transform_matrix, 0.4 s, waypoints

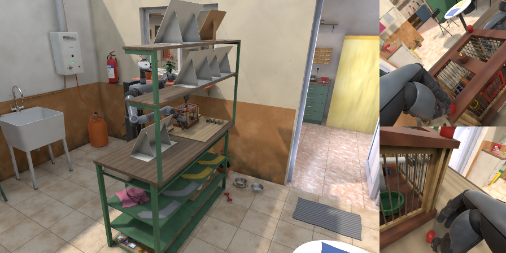R 537 -6 969, -19 29 -94, 84 54 0, 28, tips 17 25 123, 26 70 125, 6 70 124, -13 40 67. L 396 277 1145, 0 -1 -100, -98 21 -1, 0, tips 16 -40 124, 24 -49 124, 6 -48 123, -13 -41 63. Base. Camera 1816 -1952 1857, -49 80 -36, 85 52 0
right matrix: -0.511 0.839 -0.186 0.537 0.789 0.544 0.286 -0.006 0.341 -0.001 -0.940 0.969; gripper: 0.028; thumb: 0.017 0.025 0.123; index: 0.026 0.070 0.125; middle: 0.006 0.070 0.124; ring: -0.013 0.040 0.067
left matrix: -0.207 -0.978 0.004 0.396 -0.978 0.207 -0.009 0.277 0.007 -0.006 -1.000 1.145; gripper: 0.000; thumb: 0.016 -0.040 0.124; index: 0.024 -0.049 0.124; middle: 0.006 -0.048 0.123; ring: -0.013 -0.041 0.063
base: 0.000 0.000 0.000

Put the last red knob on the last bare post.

right matrix: -0.511 0.839 -0.187 0.535 0.789 0.544 0.285 -0.001 0.341 -0.002 -0.940 0.954; thumb: 0.017 0.024 0.123; index: 0.025 0.069 0.125; ring: -0.013 0.040 0.066
left matrix: -0.208 -0.978 0.007 0.396 -0.978 0.208 -0.016 0.277 0.014 -0.010 -1.000 1.148; gripper: 0.012; thumb: 0.017 -0.029 0.124; index: 0.025 -0.064 0.125; middle: 0.006 -0.065 0.125; ring: -0.013 -0.041 0.066
base: 0.001 0.000 0.001
